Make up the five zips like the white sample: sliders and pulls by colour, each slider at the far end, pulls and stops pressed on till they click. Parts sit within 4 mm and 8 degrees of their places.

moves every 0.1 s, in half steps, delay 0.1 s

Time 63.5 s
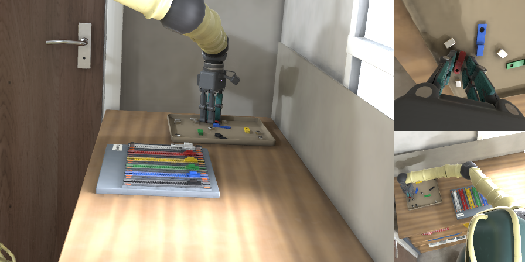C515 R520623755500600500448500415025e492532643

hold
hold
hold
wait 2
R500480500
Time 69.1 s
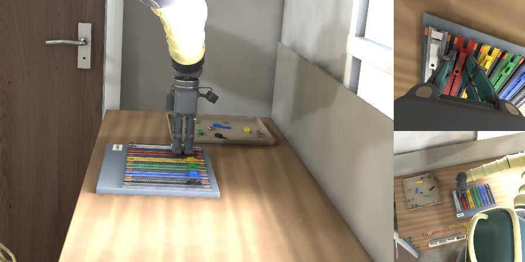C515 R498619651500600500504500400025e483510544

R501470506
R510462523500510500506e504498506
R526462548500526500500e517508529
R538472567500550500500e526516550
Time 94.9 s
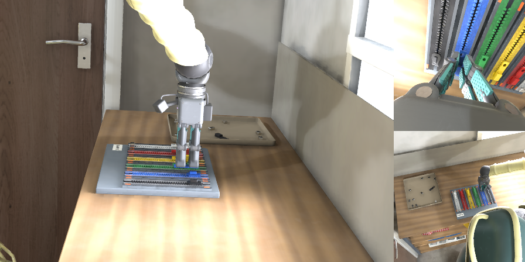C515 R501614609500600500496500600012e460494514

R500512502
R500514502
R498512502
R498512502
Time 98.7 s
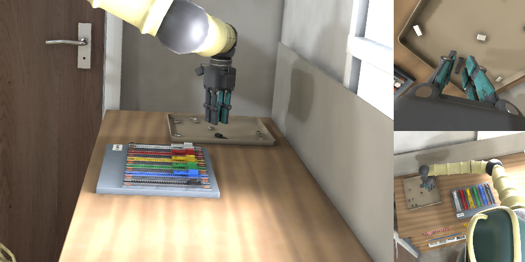C515 R523616716499600500583501556024e493538602

hold
hold
hold
hold
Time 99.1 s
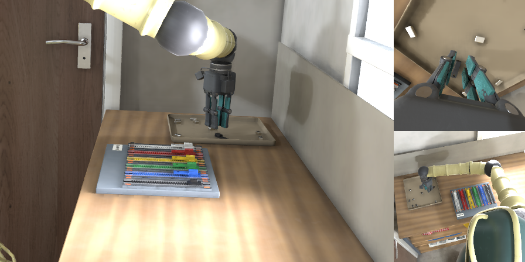C515 R523618716500600500582500557024e493539602

hold
hold
R500500498
hold
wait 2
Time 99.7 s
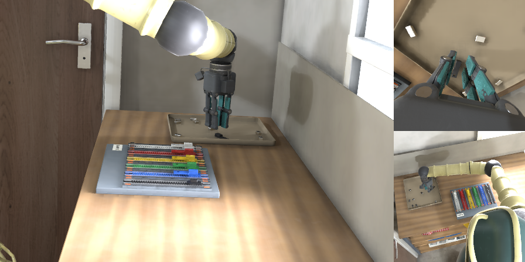C515 R523618716500600500582500557024e493539602

R500510502
R500520504500502500500
R498524504
R498520502500502500500
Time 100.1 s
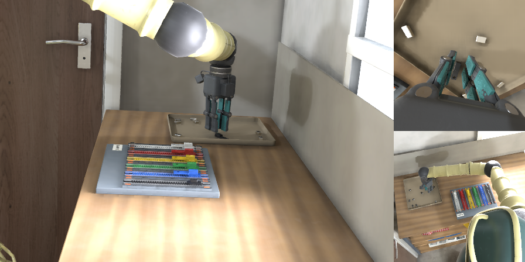C515 R523621717500600500583500556024e492540603

R500514500
R500508500
hold
R498502502
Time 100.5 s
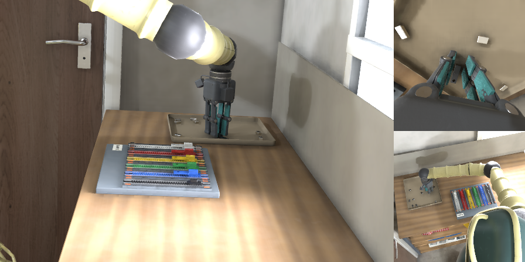C515 R523624716500600500583500556024e492541603

R500500502500500500475
hold
hold
hold
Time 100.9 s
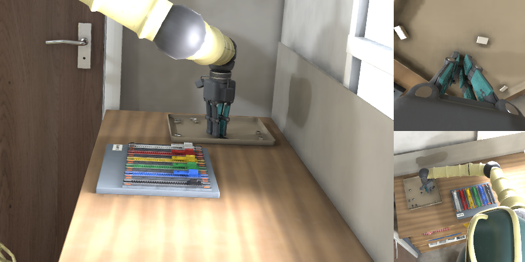C515 R523624717500600500583500556012e492541603

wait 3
R498478498e501498494
R497456494500498500500e505488486
R495444470500484500500e509474463
R493444444500466500500e509462437
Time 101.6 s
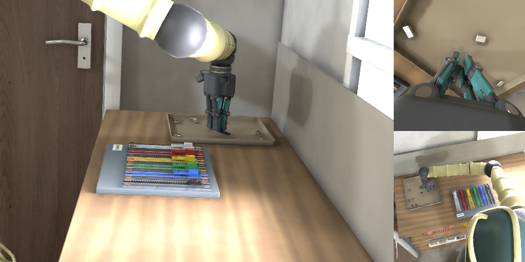C515 R523615712501600500578499562012e493538599

R491458422500438500500e503462417
R489474413498414500500e499462414
R488488411498402500500e497460416
R489492413498400502500e493460420
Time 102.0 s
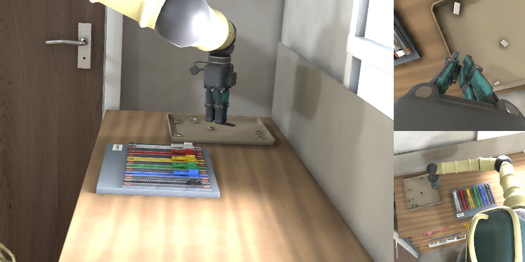C515 R521609697501600501535499594012e493530581

R486496411498398502500e489464421
R489498413498398500500e485466423
R489500413498400500500e484464425
R489500413498400500500e482462427
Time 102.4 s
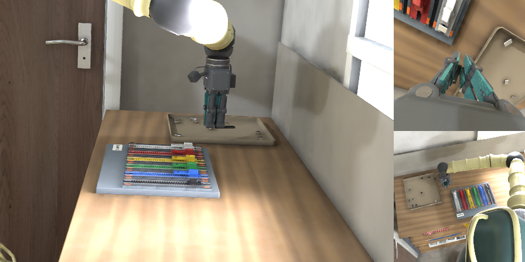C515 R518609675501600500453500588012e490522565

R489502415498400500500e478464428
R489500417498402500500e476466432
R489500419498404502500e474466434
R489500419500404502500e470468434
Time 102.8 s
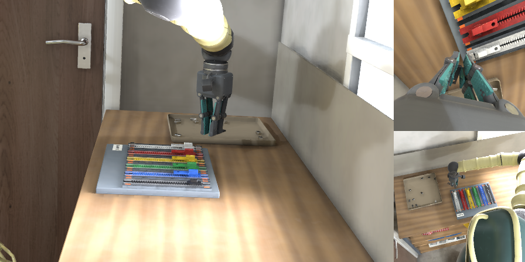C515 R516609657500600500406500534012e485514549

R489498417500404500500
R489498419498404500500
R489500419498406500500
R489500423498408500500
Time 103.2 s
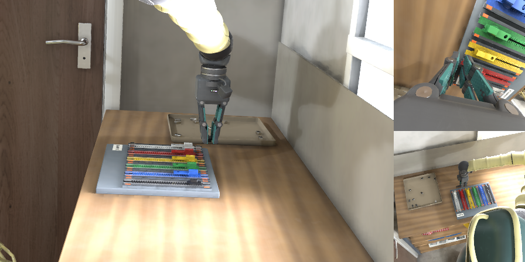C515 R514609639500600500406500465012e478506536

R489500423500408500500e461474445
R489498421500408500500
R489500421498408500500
R491500422498410500500
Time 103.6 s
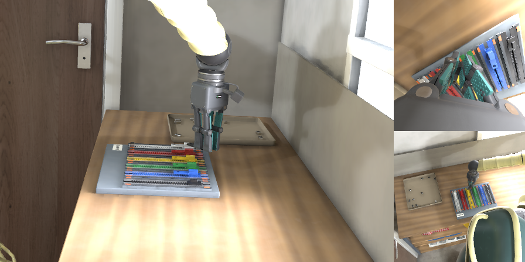C515 R511609622500600500450500413012e470499524

R489502421498412500500
R489502413500420500500
R488506409500436500500
R489510419498464500500
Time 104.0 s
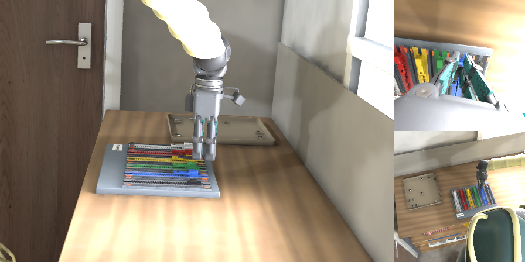C515 R509610603500600500501500400012e460492514

R493514436498486500500
R495518460
R496518478
R497510492
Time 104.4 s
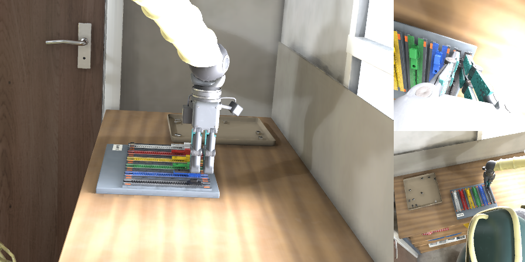C515 R508614595500600500504500400012e456490511

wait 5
R498498502
hold
hold
hold
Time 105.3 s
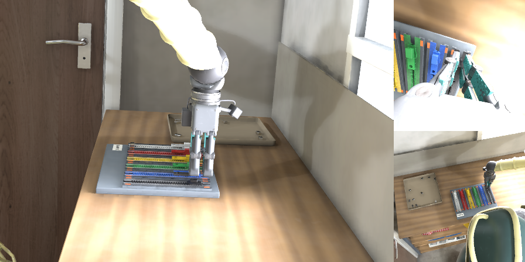C515 R508614595500600500503500400012e456490511

R500506502
R500512502
R500514502
R498512502
R498512500
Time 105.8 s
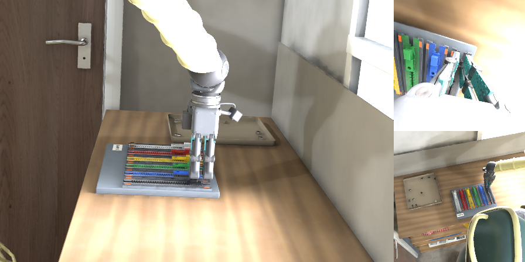C515 R508617596500600500503500400012e457491512

R500510500
R500508502
R500508502
R500508500
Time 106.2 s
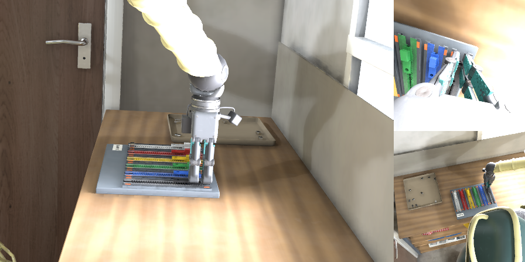C515 R508618596500600499504499400012e458491512

hold
R500506500
R500504500
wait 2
R500504500502500498515
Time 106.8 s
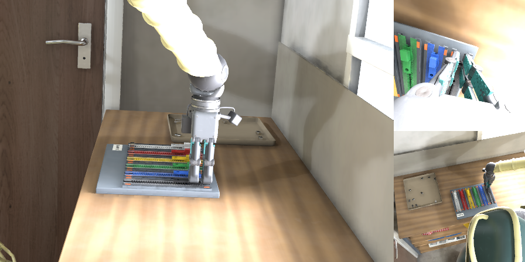C515 R508618596500600500503500400012e458491512

R500504500502500500513
R500502500500500500500
hold
R498488504
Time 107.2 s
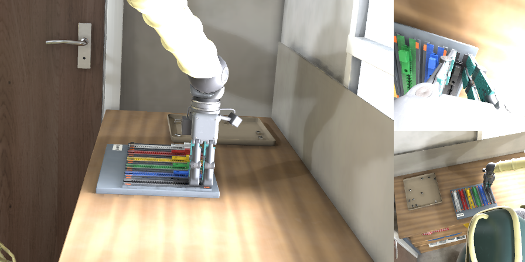C515 R508619596500600500504500400025e458491512

R499472506
R501462514
R503464530
R504472552500502500505
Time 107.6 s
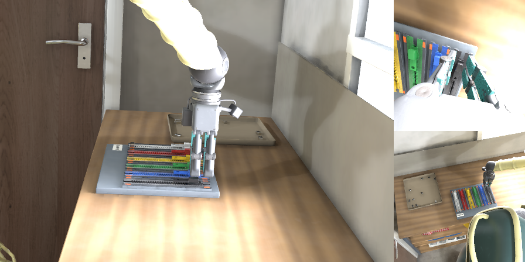C515 R509612600500600500503500400025e457490511

R506480570500506500500
R509486588500514500500
R511490605500522500500e553540554
R512494617500526500500e560550567
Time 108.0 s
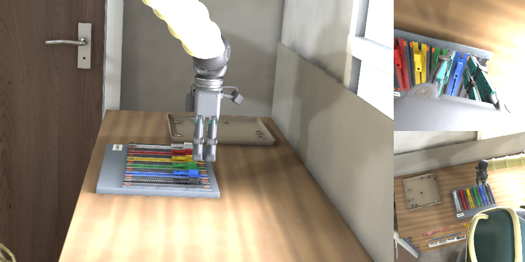C515 R511609617500600500494500400030e466496520

R511498626500528500500e563552577
R513496631500528500500e563550585
R513498631500530500500e562548593
R513500631500530500500e559546597
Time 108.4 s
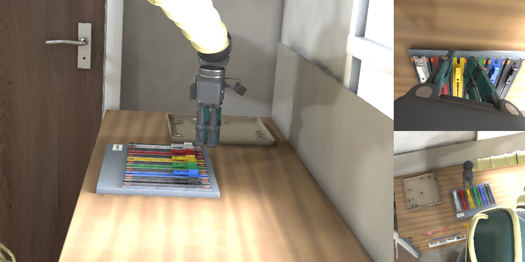C515 R514609644499600500472500404030e480507538

R513498631500530498500e553544600
R513498631502530498500e549538604
R511498632502530500500e543538607
R511500630500528500500e538540611
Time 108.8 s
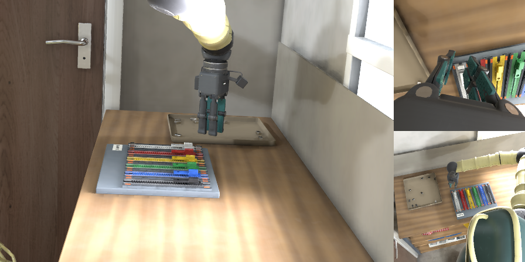C515 R517609673499600500451500413030e490516561

R513500631500528498500
R513498631500530498500
R513498631502530498500e522528619
R513502627502528498500e514530617
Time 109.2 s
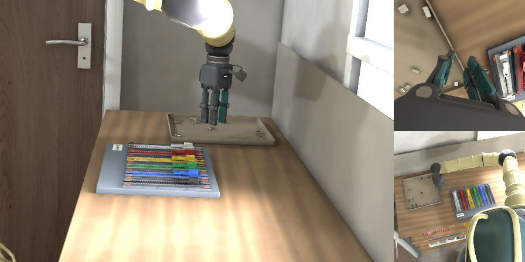C515 R520609704500600500431500427030e497523587

R511508626502524500500e508530618
R510516614500516500500
R510526593500508498500
R507530564
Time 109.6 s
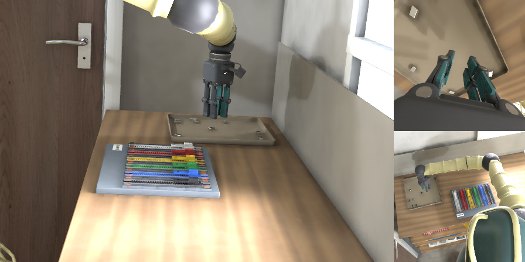C515 R522612725499600499424499435030e498528611

R505532532
R503524510
hold
R500502498
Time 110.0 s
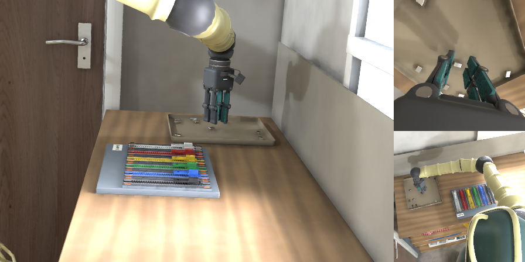C515 R523617730500600500424500435030e497530617

hold
hold
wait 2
R500500498
hold
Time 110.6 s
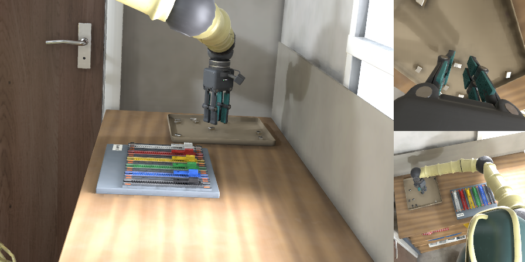C515 R523617729500600500424500435030e497530616

R500500500
hold
hold
R498510502
R498520502
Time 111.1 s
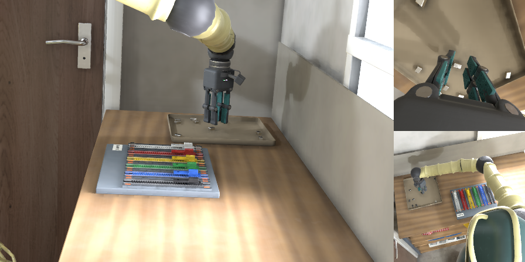C515 R523618729500600500424500435030e497530616

R498524502
R500520500
R500516500
R500510500e496510500
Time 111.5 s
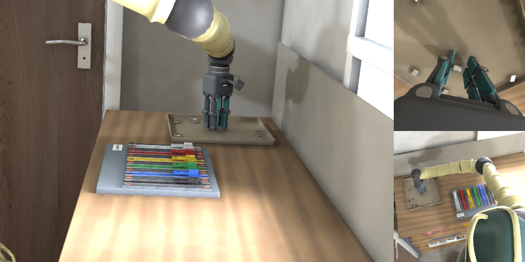C515 R523623730500600500424500435030e496532618

Re496510498
hold
hold
R498500500500500500470
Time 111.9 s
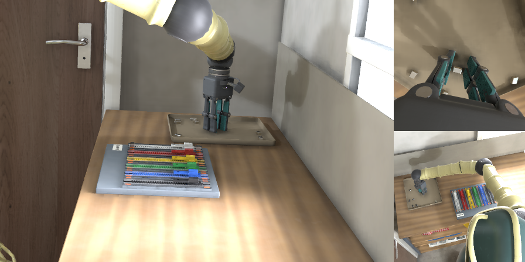C515 R523624730500600500424500435030e495533617

hold
hold
hold
hold
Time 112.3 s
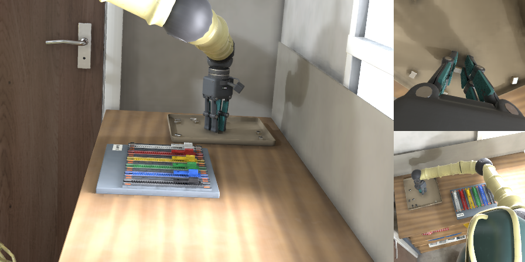C515 R523624730500600500424500435019e495533617

hold
R500478500
R500456496500498500500
R496442474500494500500
R491446447500486500500
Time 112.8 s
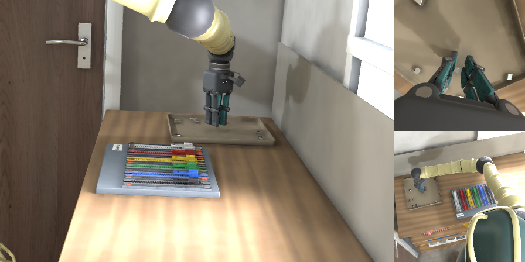C515 R523616727500600500425500433019e497529614

R489458413500470500500e506472407
R486470385500456502500e500472386
R485484367498448502500e493468372
R484492361498446502500e485468371
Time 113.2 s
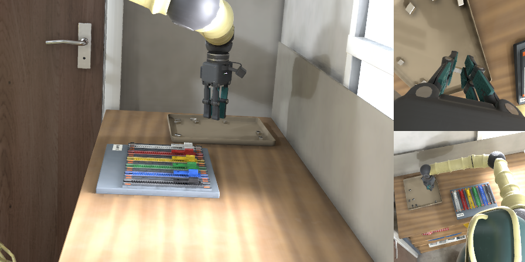C515 R520609701501600500452501412019e497523590

R482498359498444502500e477468370
R482500359498444502500e471464374
R482504359498446500500e463464377
R482508363498448500500e458464381
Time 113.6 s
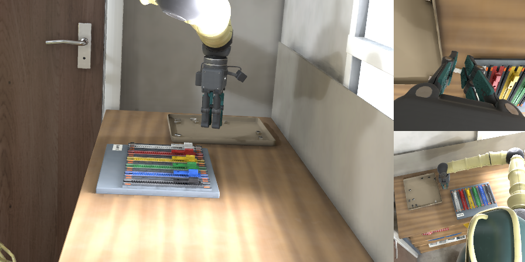C515 R516609675501600500486501401019e491515563

R484514379498464502500e459470401
R488518403498482502500
R493522436
R495524466500498500500
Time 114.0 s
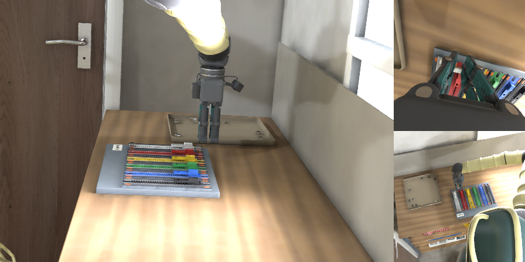C515 R514613653500600500504500400019e484510546

R497516486
hold
R500498500
hold
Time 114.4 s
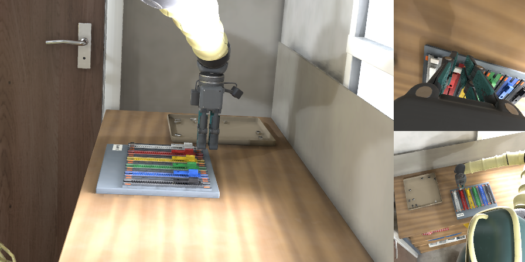C515 R514615651500600500504500400019e483510545

hold
hold
R498498502
R498498504
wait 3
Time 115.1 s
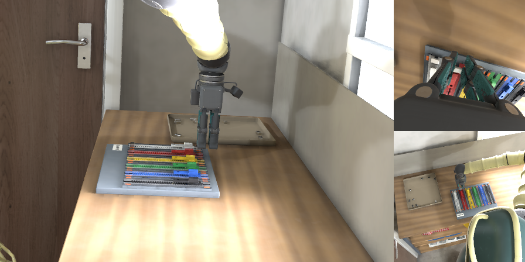C515 R514615652500600500504500400019e484510545

R498512500
R496522500
R496522502
R498514502
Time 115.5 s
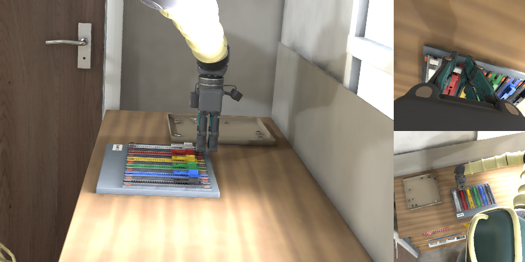C515 R513618652500600500504500400019e484511546

R500512500
R500512500
R500510500
hold
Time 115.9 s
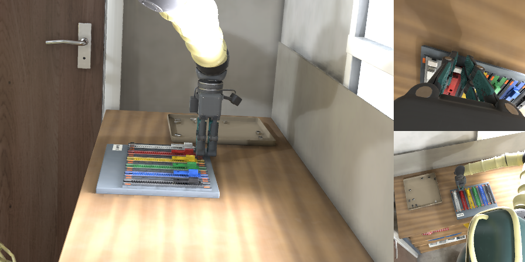C515 R513620652500600500504500400019e484512547

R500508500
R502504500
hold
R504504500
hold
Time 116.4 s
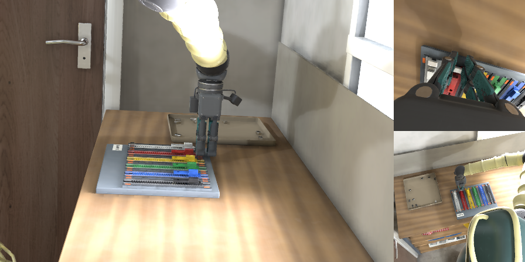C515 R513620652499600500504500400019e484512547

hold
R504504502500500498514
R504504502500500498511
hold
hold
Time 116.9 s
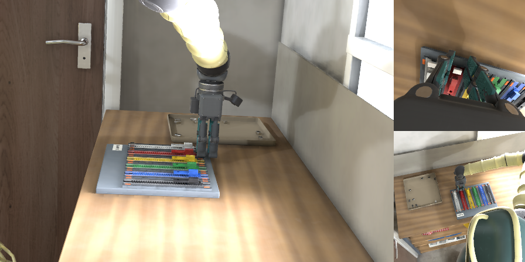C515 R514620652500600500504500400030e484512547

R500490500
R502472504e497496494
R510458521500510500500e504496506
R522456546500526500500e517502529
